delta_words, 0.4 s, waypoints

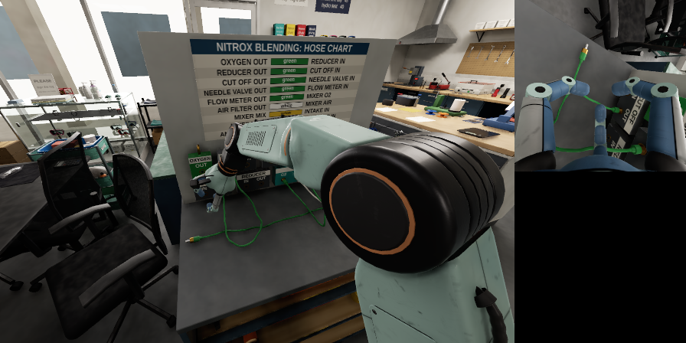R -157 395 465, -49 86 13, -21 -26 94, 36, tips 0 -26 132, 23 13 133, -22 13 133. Base. Head -17 32. Camera 562, 0 52 85, 100 0 0

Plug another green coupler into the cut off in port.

R left 5 down 69 near 2 ccw 27 tipleft 1 close 1i501500500m500499500 B500500500
